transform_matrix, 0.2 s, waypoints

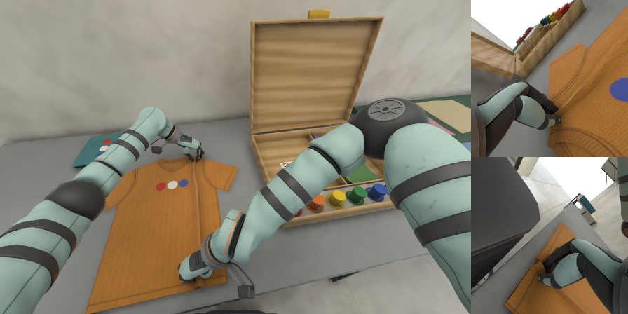R 265 87 14, 0 0 -100, -18 98 0, 11, tips 12 27 105, 17 52 105, 3 49 105. L 644 157 14, 0 0 -100, -18 98 0, 6, tips 13 -29 105, 18 -46 106, 4 -48 106. Base. Head 0 35. Camera 182 0 508, 69 0 -72, 0 -100 0
right matrix: -0.983 -0.182 -0.002 0.265 -0.182 0.983 0.001 0.087 0.002 0.001 -1.000 0.014; gripper: 0.011; thumb: 0.012 0.027 0.105; index: 0.017 0.052 0.105; middle: 0.003 0.049 0.105
left matrix: -0.983 -0.183 0.001 0.644 -0.183 0.983 -0.001 0.157 -0.001 -0.001 -1.000 0.014; gripper: 0.006; thumb: 0.013 -0.029 0.105; index: 0.018 -0.046 0.106; middle: 0.004 -0.048 0.106
base: 0.000 0.000 0.000
head: 0.001 0.612

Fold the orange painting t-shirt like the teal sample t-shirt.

right matrix: -0.983 -0.182 -0.003 0.266 -0.182 0.983 0.000 0.087 0.003 0.001 -1.000 0.012; gripper: 0.002; thumb: 0.012 0.032 0.105; index: 0.017 0.048 0.105; middle: 0.003 0.044 0.105
left matrix: -0.983 -0.183 0.000 0.644 -0.183 0.983 0.001 0.158 0.000 0.001 -1.000 0.011; gripper: 0.000; thumb: 0.013 -0.036 0.105; index: 0.018 -0.038 0.104; middle: 0.004 -0.042 0.106
head: 0.003 0.612
